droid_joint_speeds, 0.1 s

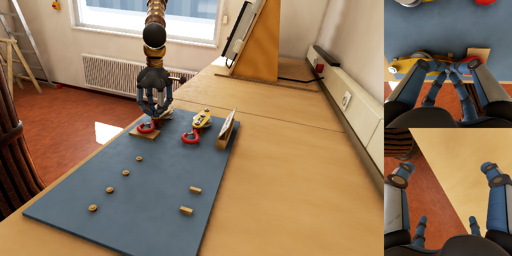R joints 1 98 86 119 82 90 139, 353 -670 1252, 1 -1 -100, 17 -99 1, 195, tips 0 -110 179, 109 0 179, 0 109 179, -109 0 179. L joints 51 95 -116 125 -103 65 22, 531 216 1030, 1 0 -100, 60 -80 1, 19, tips 0 20 177, 19 1 176, -1 -19 176, -18 -1 176. Torso joints 493. Base. Camera 771 -603 1416, -9 88 -47, 99 15 8

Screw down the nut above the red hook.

[0.00, 0.00, 0.00, 0.00, 0.00, 0.00, 0.00, 0.00, 0.000, 0.000, 0.000, 0.000, 0.000, 0.000, 0.000, 0.000, 0.000, 0.000, 0.000, 0.000, 0.00, 0.00, 0.00, 0.00, 0.00, 0.00, 0.00, 0.79, 0.000, 0.000, 0.000, 0.013, -0.002, 0.002, 0.000, 0.000, 0.000, 0.000, 0.000, 0.000, 0.000, 0.000, 0.000, 0.00]
